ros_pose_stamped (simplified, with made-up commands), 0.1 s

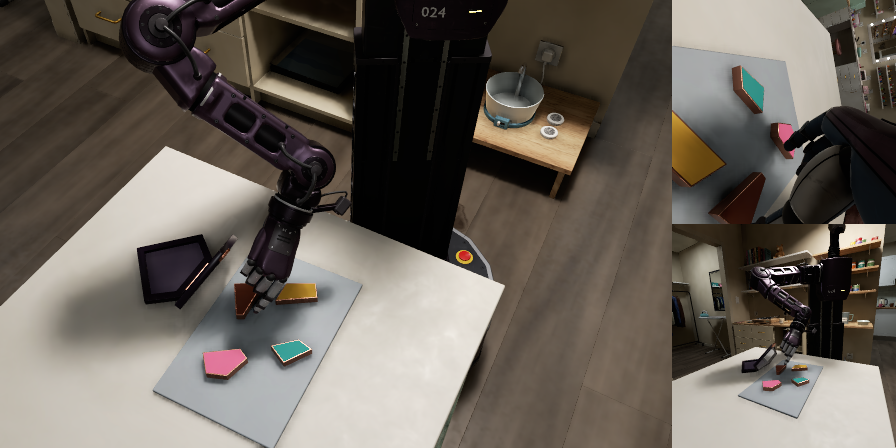R 419 -298 66, -4 -47 -88, 100 -8 0, 49, tips 13 -3 104, 13 81 106, 5 37 62, -8 34 55, -18 33 50. Base. Camera 957 -198 855, -64 2 -77, 3 100 0
pose: {position: {x: 0.4188, y: -0.2980, z: 0.0661}, orientation: {x: 0.713, y: 0.658, z: -0.178, w: 0.164}}
gripper: {position: 0.0490}
thumb: {thumb_x: 0.0128, thumb_y: -0.0026, thumb_z: 0.1043}
index: {index_x: 0.0131, index_y: 0.0809, index_z: 0.1056}
middle: {middle_x: 0.0053, middle_y: 0.0370, middle_z: 0.0623}
ring: {ring_x: -0.0083, ring_y: 0.0338, ring_z: 0.0553}
little: {little_x: -0.0183, little_y: 0.0331, little_z: 0.0499}
base: {forward: 0.0000, left: 0.0000, turn_left: 0.000}

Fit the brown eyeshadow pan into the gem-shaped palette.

pose: {position: {x: 0.4198, y: -0.3134, z: 0.0446}, orientation: {x: 0.729, y: 0.632, z: -0.199, w: 0.174}}
gripper: {position: 0.0488}
thumb: {thumb_x: 0.0128, thumb_y: -0.0028, thumb_z: 0.1047}
index: {index_x: 0.0132, index_y: 0.0811, index_z: 0.1056}
middle: {middle_x: 0.0053, middle_y: 0.0370, middle_z: 0.0624}
ring: {ring_x: -0.0083, ring_y: 0.0338, ring_z: 0.0554}
little: {little_x: -0.0172, little_y: 0.0332, little_z: 0.0502}
base: {forward: -0.0001, left: -0.0001, turn_left: 0.000}
